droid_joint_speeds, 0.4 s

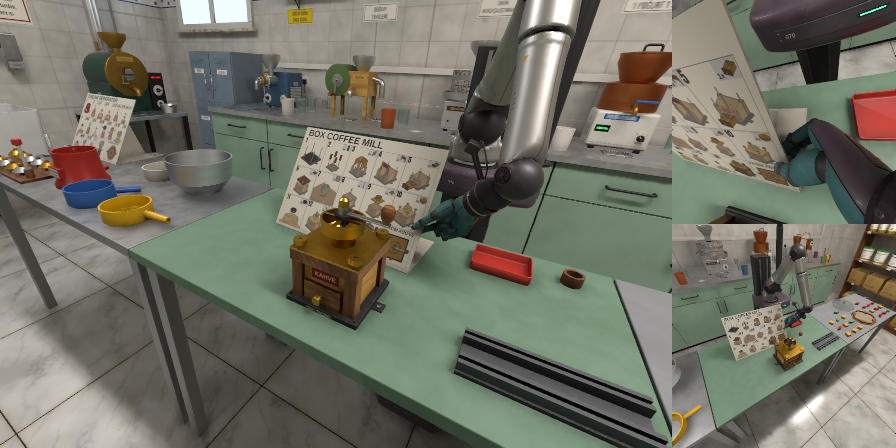R joints -22 38 -5 116 -29 61 -107, 361 -50 102, 27 -79 -55, -87 6 -50, 0, tips 15 40 125, 23 54 125, 6 53 126, -10 42 57, -22 41 51. Torso joints 668. Base. Camera 1017 100 419, -78 -44 -45, -51 86 4

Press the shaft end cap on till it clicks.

[-0.02, 0.00, 0.03, -0.03, 0.02, 0.03, 0.01, 1.00, 0.000, 0.000, 0.000, 0.000, 0.000, 0.000, 0.000, 0.000, 0.000, 0.000, 0.000, 0.000, 0.000, 0.000, 0.000, 0.000, 0.000, 0.000, 0.000]
